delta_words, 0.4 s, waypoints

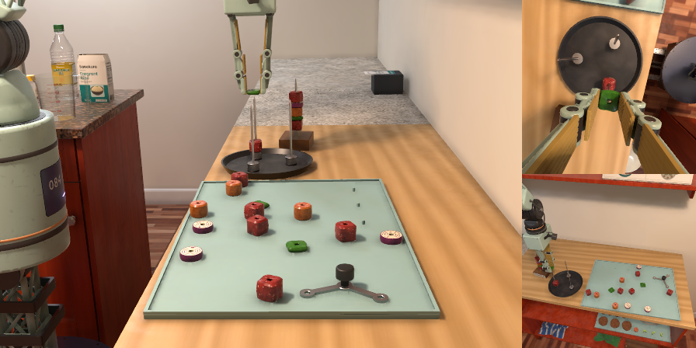R -25 234 1471, 0 100 0, -100 0 5, 32. Base. Camera 1308, -1 30 95, 100 3 0

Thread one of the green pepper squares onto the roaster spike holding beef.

R right 1 down 50 close 3 B500500500
